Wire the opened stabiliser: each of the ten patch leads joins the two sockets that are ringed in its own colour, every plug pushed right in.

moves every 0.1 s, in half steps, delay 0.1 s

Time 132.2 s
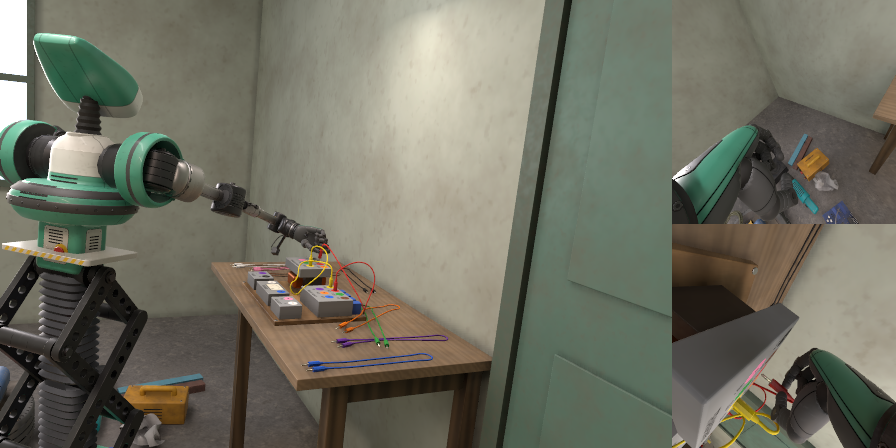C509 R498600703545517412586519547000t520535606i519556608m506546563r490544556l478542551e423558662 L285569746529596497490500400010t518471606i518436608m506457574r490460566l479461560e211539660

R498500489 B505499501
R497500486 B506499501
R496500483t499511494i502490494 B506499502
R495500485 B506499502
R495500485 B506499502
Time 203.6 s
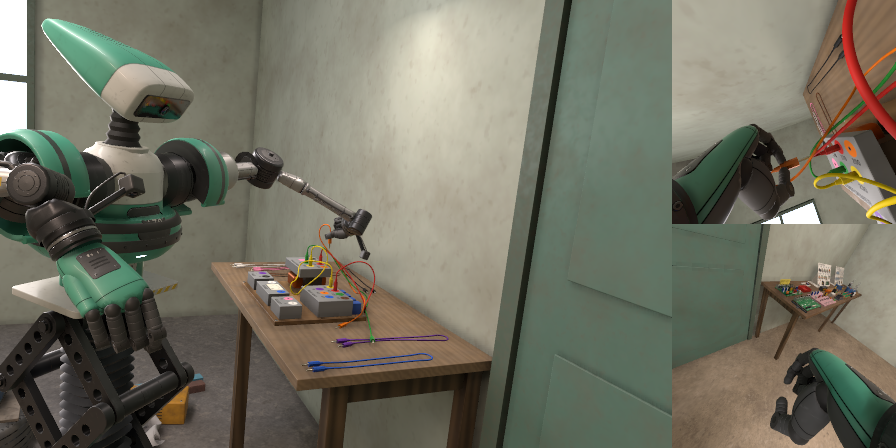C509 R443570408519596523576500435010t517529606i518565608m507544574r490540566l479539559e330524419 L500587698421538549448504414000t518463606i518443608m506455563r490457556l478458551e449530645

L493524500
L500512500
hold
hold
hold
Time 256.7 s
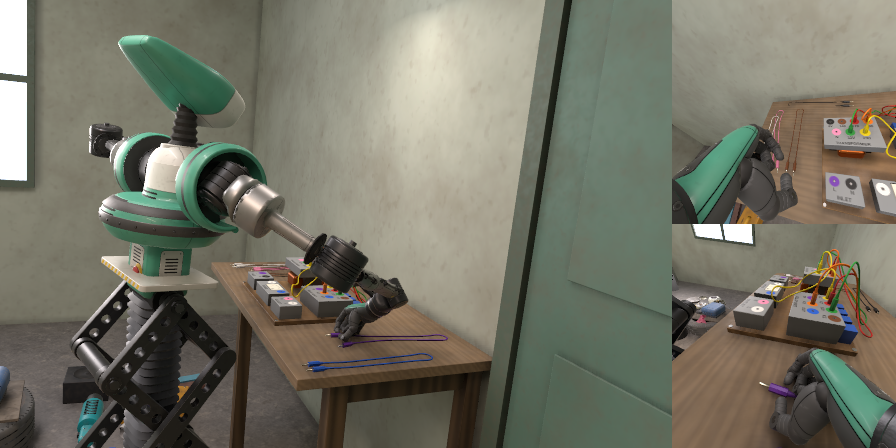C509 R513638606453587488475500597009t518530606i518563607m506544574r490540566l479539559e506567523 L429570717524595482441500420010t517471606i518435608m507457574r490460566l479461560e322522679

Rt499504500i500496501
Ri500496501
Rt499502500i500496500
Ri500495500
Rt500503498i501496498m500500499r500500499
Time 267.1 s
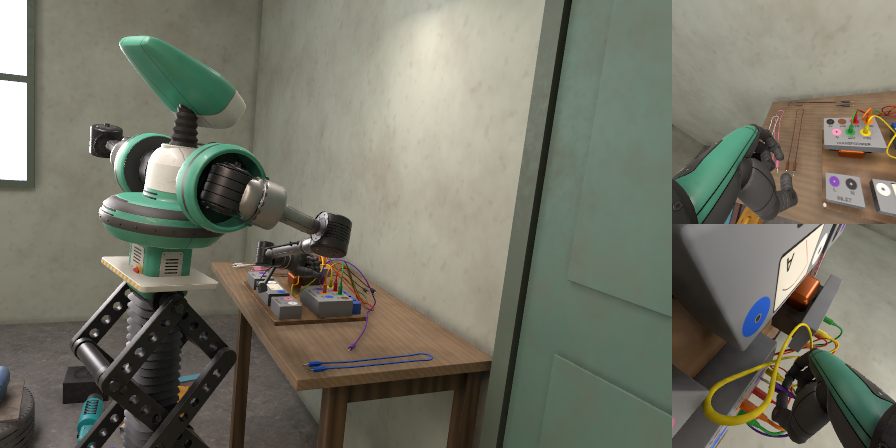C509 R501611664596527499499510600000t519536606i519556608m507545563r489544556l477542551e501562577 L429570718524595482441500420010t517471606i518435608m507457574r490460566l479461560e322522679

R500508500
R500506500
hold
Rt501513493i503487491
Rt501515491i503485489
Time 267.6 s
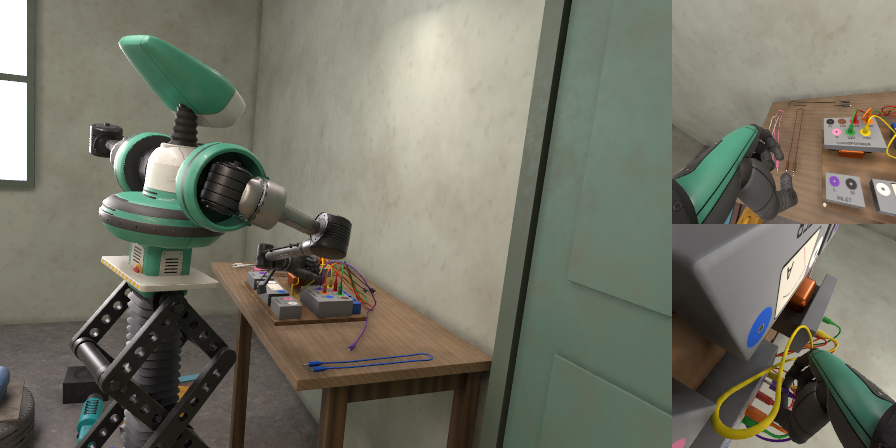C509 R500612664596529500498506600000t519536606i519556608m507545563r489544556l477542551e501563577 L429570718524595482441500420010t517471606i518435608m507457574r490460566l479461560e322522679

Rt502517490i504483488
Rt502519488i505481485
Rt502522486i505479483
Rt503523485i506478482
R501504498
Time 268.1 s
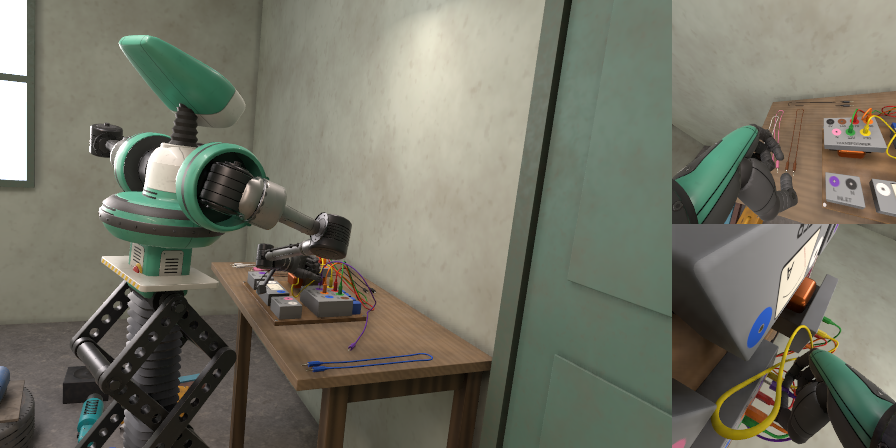C509 R500612664596529500498506600000t519536606i519556608m507545563r489544556l477542551e501563577 L429570718524595482441500420010t517471606i518435608m507457574r490460566l479461560e322522679

R501506498
hold
hold
hold
R500496500
R500486500
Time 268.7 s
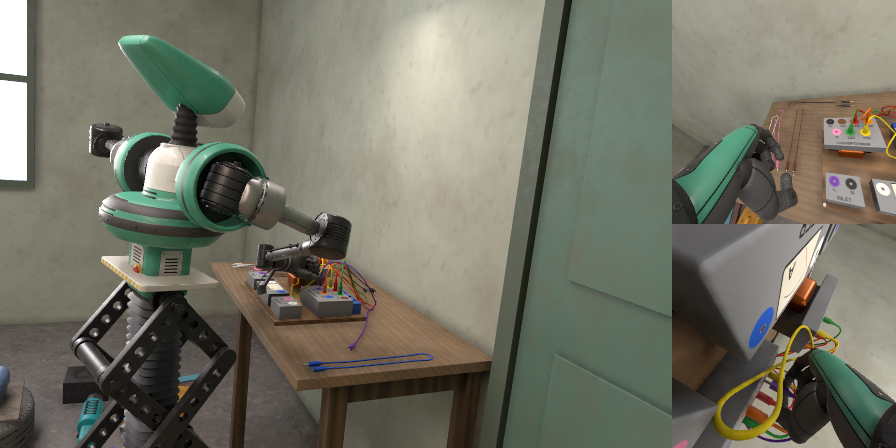C509 R501613664596529500498506600000t519536606i519556608m507545563r489544556l477542551e501563577 L429570717524595482441500420010t517471606i518435608m507457574r490460566l479461560e322522679

R501484498t502521487i505479484
R501488498t501517490i504483487m500501499r500500499l501500499
R502496501t500512493i503486490m500501498r500501498
R505500503t500509496i502489493r500500499
R505504503m500499500
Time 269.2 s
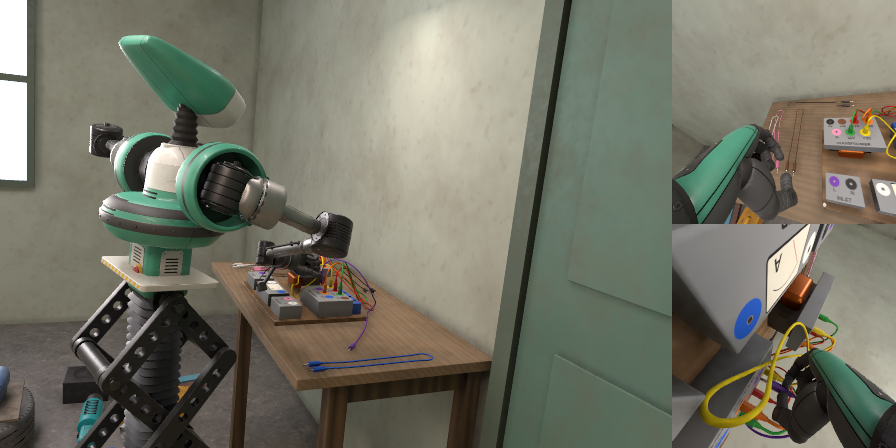C509 R501610664596529500498507600000t519536606i519556608m507546562r490544555l478542550e502562576 L429570718524595482441500420010t517471606i518435608m507457574r490460566l479461560e322522679

R502506501i502489492
R500508500
R500508500
R501508498t502511494i503488491m500500501r500500501l500500501
R501510498t503514493i504485490
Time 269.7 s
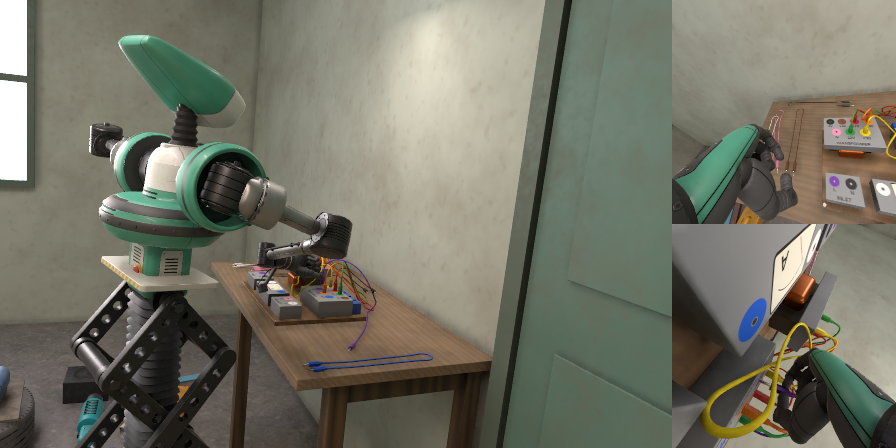C509 R501611665596529500498506600000t517536606i519556608m507545562r490544555l478542550e501563577 L429570717524595482441500420010t517471606i518435608m507457574r490460566l479461560e322522679

Rt503516491i504483488
Rt504518490i505481486
Rt504520488i505480484
Rt505522486i506478482
hold
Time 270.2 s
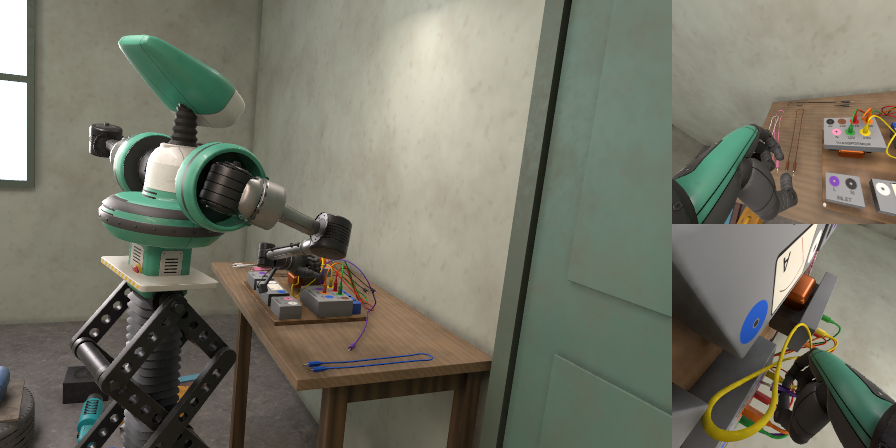C509 R501612665596529500498506600000t517536606i519557608m507545562r490544556l477542551e501563577 L429570717524595482441500420010t517471606i518435608m507457574r490460566l479461560e322522679

hold
R501500498
R501494498
R501492498
R500492500t503521487i505479483
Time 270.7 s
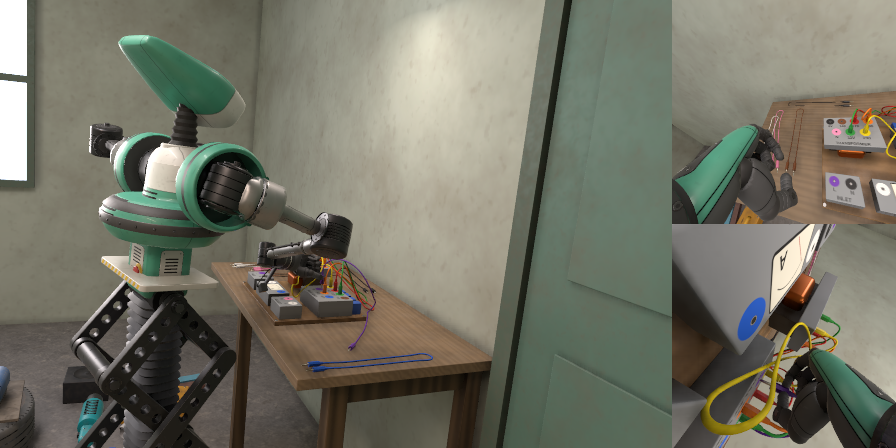C509 R501611665596530500498507600000t519536606i519556608m507545562r490544556l477542551e502563576 L429570718524595482441500420010t517471606i518435608m507457574r490460566l479461560e322522679

R492496497t502517491i504482487m500501499r500500499l501500499
R487498494t501512494i503486490m500501498r500501498
R489502495t501509496i503489492m500501499r500500499
R497506498
R500510500m500499501
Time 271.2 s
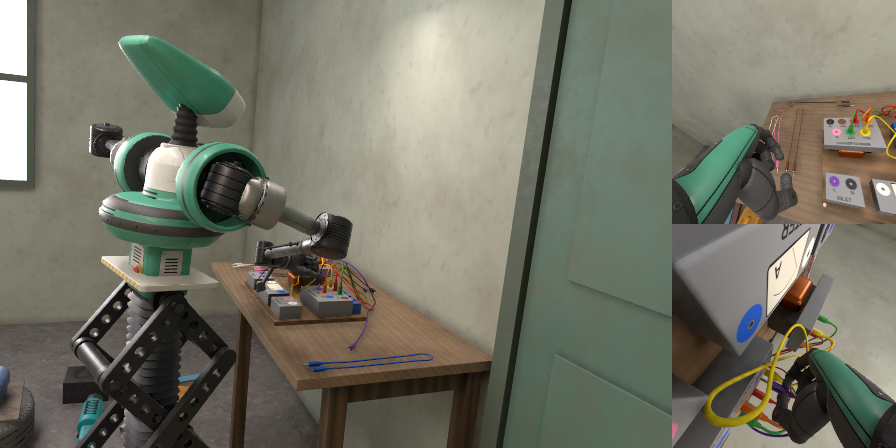C509 R500611664596529500498507600001t519536606i518556608m507546561r490544555l478542550e501563576 L429570718524595482441500420010t517471606i518435608m507457574r490460566l479461560e322522679

R500510500
R498510499t501511495i503488492r500500501l500500501
R499510497t502514493i503486490m500500501e500498504
R501510498t503516492i504484488
Rt503518490i504482486
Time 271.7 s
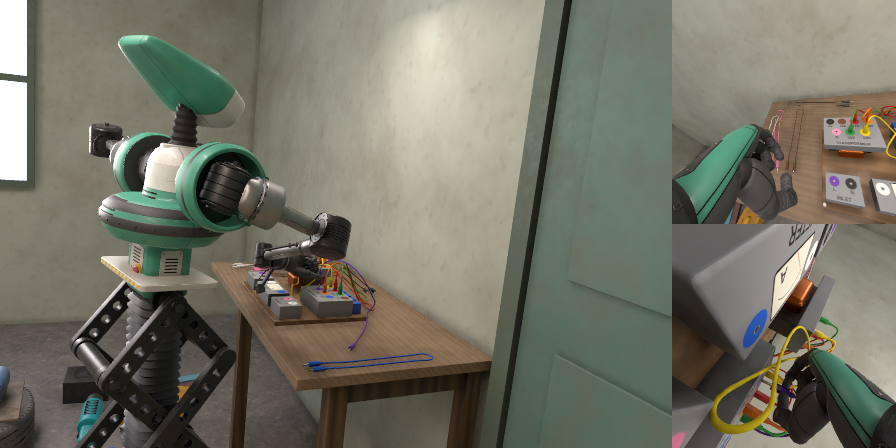C509 R499612664596529500498506600000t518536606i519556608m507545562r490544556l478542551e501563577 L429570717524595482441500420010t517471606i518435608m507457574r490460566l479461560e322522679

Rt504521488i505480484
Rt504523486i505478481
hold
Rt504522487
R502508497i505478481
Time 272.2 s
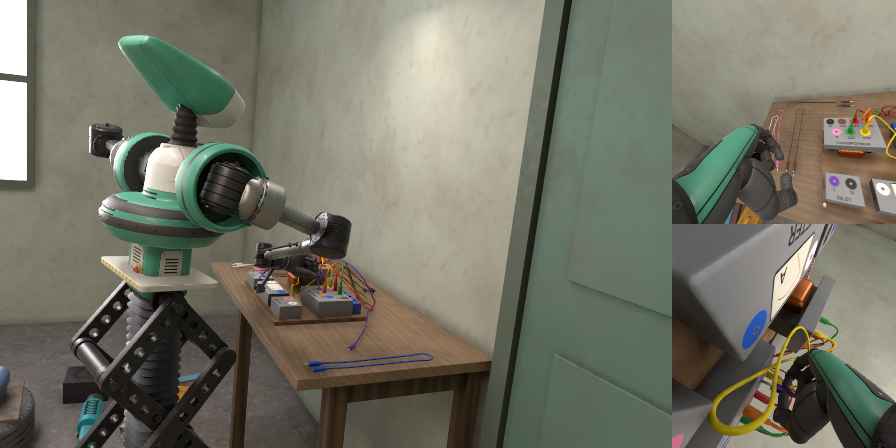C509 R499612664596529500498506600000t518536605i519557608m507545563r490544556l478542551e501563577 L429570717524595482441500420010t517471606i518435608m507457574r490460566l479461560e322522679

R502502497
R502494497
R502492497
R503492499t503520488i505479482
R511496505t502516492i504482486m500500499r500500499l500500499
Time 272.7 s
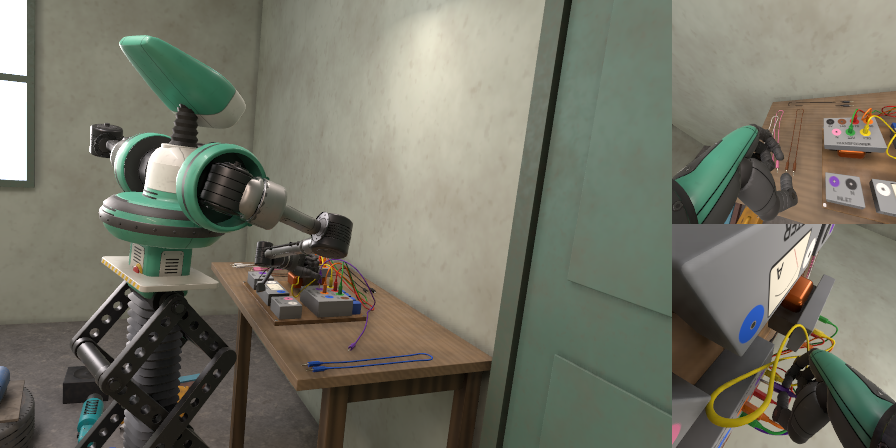C509 R500611664596529500498507600000t519536605i519556608m507545563r490544556l478542551e502562577 L429570718524595482441500420010t517471606i518435608m507457574r490460566l479461560e322522679

R518498509t502512495i503486490m500501498r500501498
R515502507t501509497i502488492r500500499
R506506502m499500500l501500500
R500510500m500499501
R498510499
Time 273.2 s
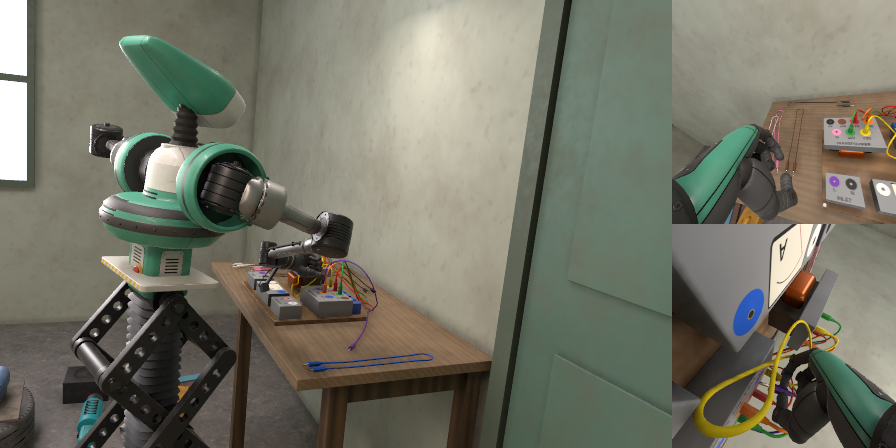C509 R503611665596529500498507600000t518535607i523555608m506546561r490544555l478542550e502562576 L429570718524595482441500420010t517471606i518435608m507457574r490460566l479461560e322522679

R498508499t501513493i498489494r500500501
Rt502514492i498488493m500500501l500500501
R500504500t503517490i500485491
Rt504519488i502482487
Rt505520487i504480485
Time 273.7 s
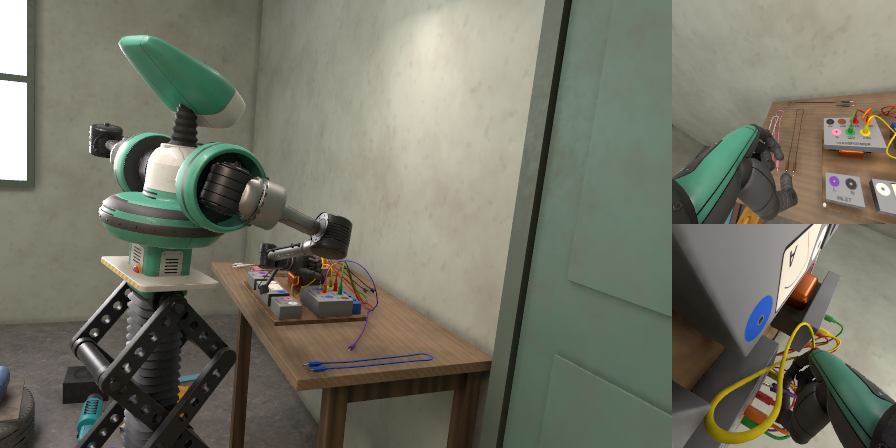C509 R502612665596529500498507600000t515536606i518556609m506545563r490544556l478542551e501563577 L429570717524595482441500420010t517471606i518435608m507457574r490460566l479461560e322522679

Rt505522485i505478482
Rt506524483i506476480
Rt506524484
hold
R500496500
R500488500
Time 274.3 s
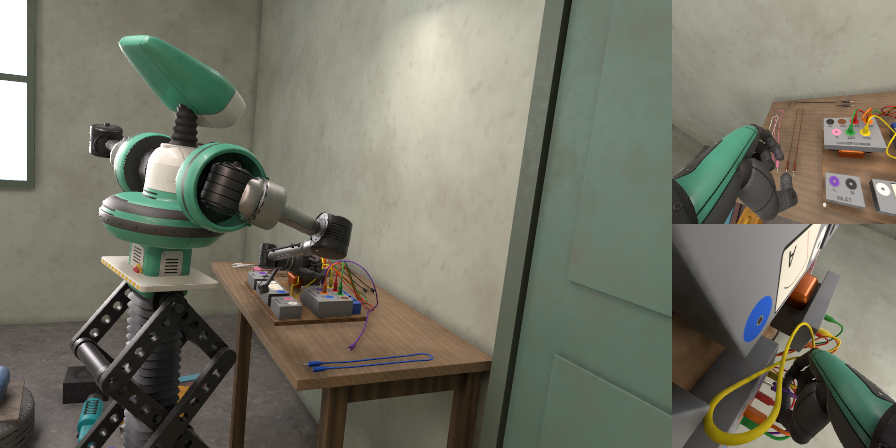C509 R502612665596529500498507600000t515537605i519557609m506545563r490544556l478542551e501563577 L429570717524595482441500420010t517471606i518435608m507457574r490460566l479461560e322522679

R503486499t505522485i505477481
R500490500t504518489i504480485m500500499r499500499l501500499
R493496496t503514492i503484489m500501498r499501498l500500499
R487500494t502511494i502487491r500500499
R489504495m500501500
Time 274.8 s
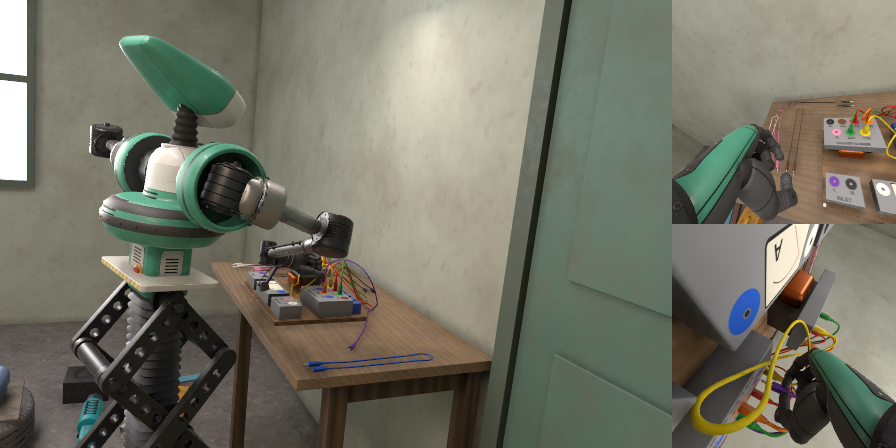C509 R502610665596529500498507600000t516537606i519557609m506545562r490544555l478542550e502562576 L429570718524595482441500420010t517471606i518435608m507457574r490460566l479461560e322522679

R494506498t502511494m500499501r500500501l501500501
R500508500
R501508498
R501508498
hold
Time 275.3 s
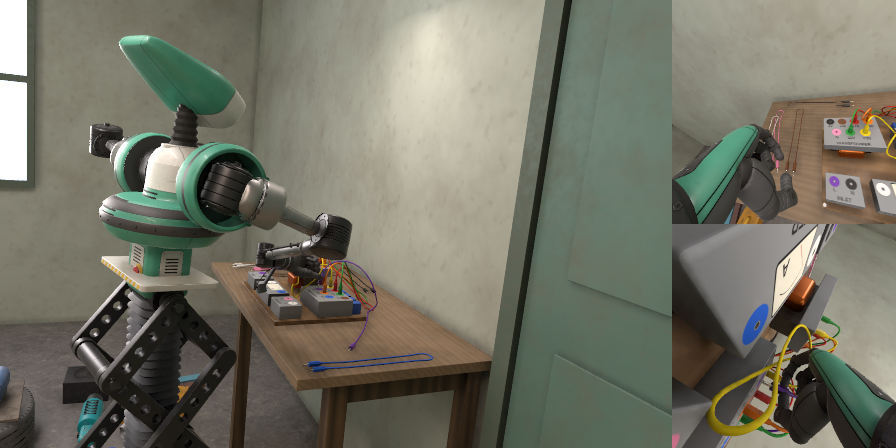C509 R501612664596529500498507600000t517536606i521556609m506545562r490544556l478542551e501563576 L429570718524595482441500420010t517471606i518435608m507457574r490460566l479461560e322522679

R500506500t503513493i500486491r500499500
Rt503516491i500484489
Rt504518489i502482487
Rt505520487i504480484
Rt506522485i505478482
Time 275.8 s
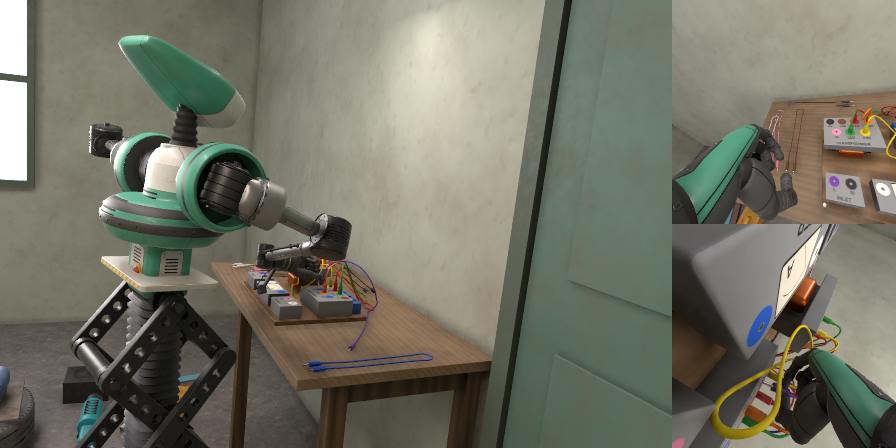C509 R501612664596529500498507600000t515536606i519556609m506545562r490543556l478542551e501564577 L429570717524595482441500420010t517471606i518435608m507457574r490460566l479461560e322522679

Rt507524483i506476480
hold
R500504500
R500506500
hold
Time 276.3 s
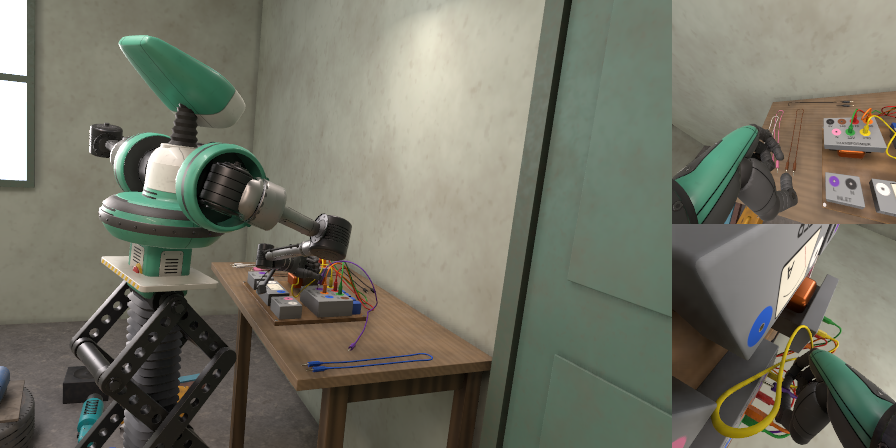C509 R501612664596529500498507600000t515536606i518557609m506545562r490543556l478542551e501564576 L429570717524595482441500420010t517471606i518435608m507457574r490460566l479461560e322522679

hold
hold
R501492498e503490502
R501478498
R502468501t506522485i506477481
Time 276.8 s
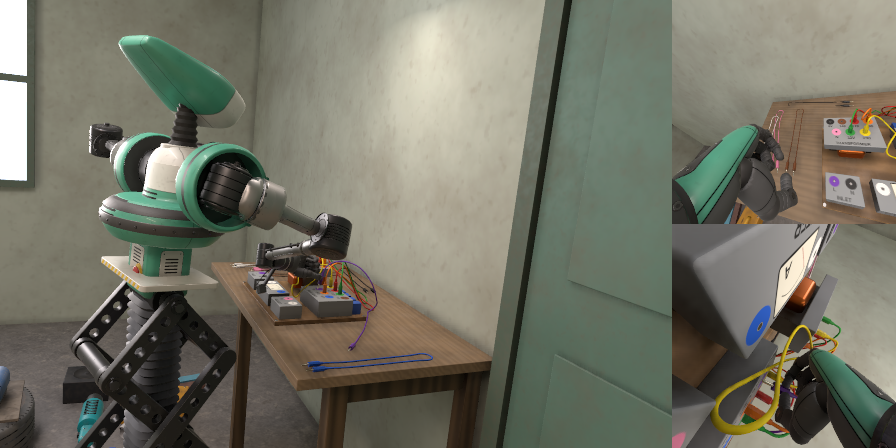C509 R500612664596530500498507600000t516537606i518557609m506545562r490543556l478542551e501563577 L429570717524595482441500420010t517471606i518435608m507457574r490460566l479461560e322522679

R500468500t504519489i505481486r500501499l500500499
R500478500t503514492i504484489m500501499r500501498
Rt502511494i503487491r500501499
hold
Rm500500501r500500501l501500501
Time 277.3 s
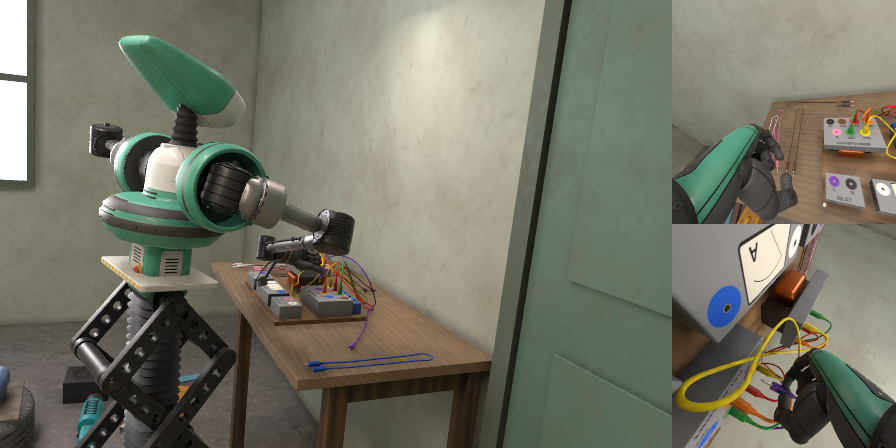C509 R501606664596529500498507600000t517536606i518556609m506546561r490544555l478542550e503560576 L429570718524595482441500420010t517471606i518435608m507457574r490460566l479461560e322522679

hold
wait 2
R497510498504500500500
R495522497506500502500
R497526498
R500520500
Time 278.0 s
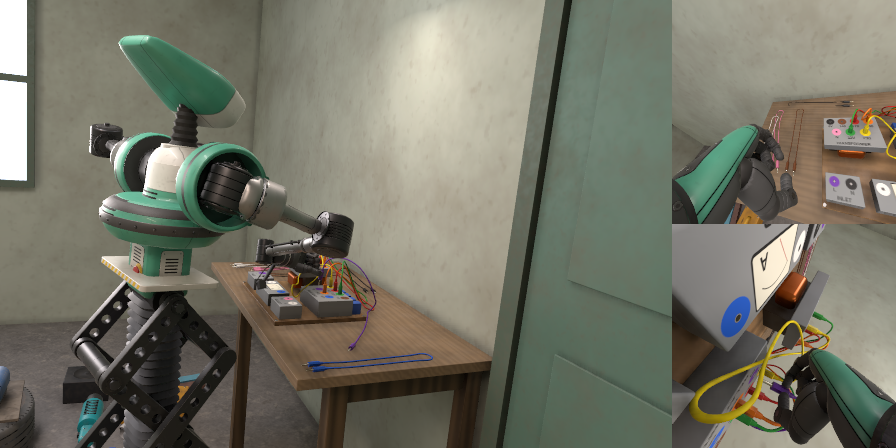C509 R500609664595530500498504600000t517536606i518556609m506546562r490544556l478542551e502562576 L429570718524595482441500420010t517471606i518435608m507457574r490460566l479461560e322522679

R500510500
hold
hold
R500500500
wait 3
R500502500501500503500
R501504498501500506500
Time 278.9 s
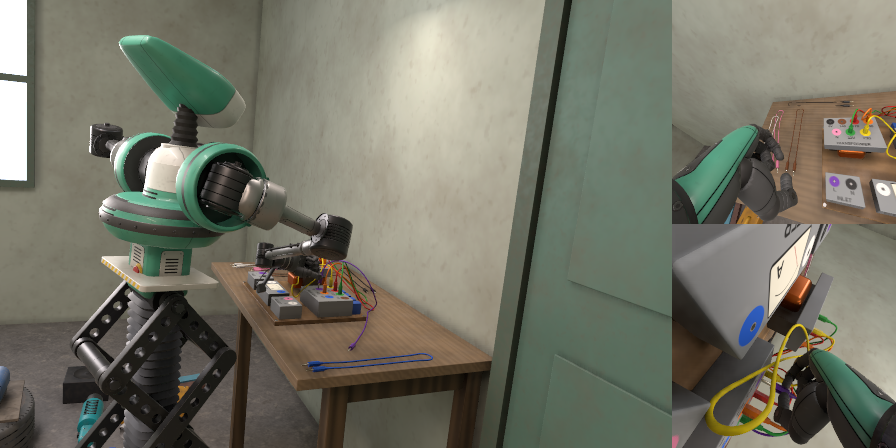C509 R500611664595530500498504600000t517536606i518556609m506546562r490544556l478542551e501563576 L429570718524595482441500420010t517471606i518435608m507457574r490460566l479461560e322522679

R501508498501500506500
R501510498
R500510500t502513493i503486491m500499500
R498510499t503516491i504484489
Rt503518490i504482487
